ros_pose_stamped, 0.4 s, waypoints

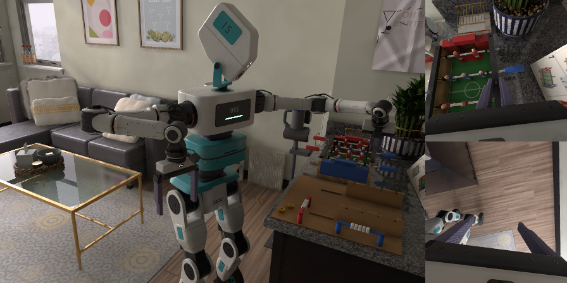R 287 -389 78, 0 0 -100, 0 -100 0, 128. L 500 605 120, -19 49 -85, 93 38 1, 17. Base. Camera 1098 -936 655, -71 62 -34, 65 76 2
right_pose: {position: {x: 0.2872, y: -0.3892, z: 0.0779}, orientation: {x: -1.000, y: 0.000, z: 0.000, w: 0.000}}
right_gripper: {position: 0.1280}
left_pose: {position: {x: 0.4996, y: 0.6052, z: 0.1202}, orientation: {x: -0.537, y: -0.798, z: -0.157, w: 0.224}}
left_gripper: {position: 0.0174}
base: {forward: 0.0000, left: 0.0000, turn_left: 0.000}

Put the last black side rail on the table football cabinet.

right_pose: {position: {x: 0.2873, y: -0.3890, z: 0.0780}, orientation: {x: -1.000, y: 0.000, z: 0.000, w: 0.000}}
left_pose: {position: {x: 0.4997, y: 0.6053, z: 0.0987}, orientation: {x: -0.537, y: -0.798, z: -0.156, w: 0.224}}
left_gripper: {position: 0.0004}
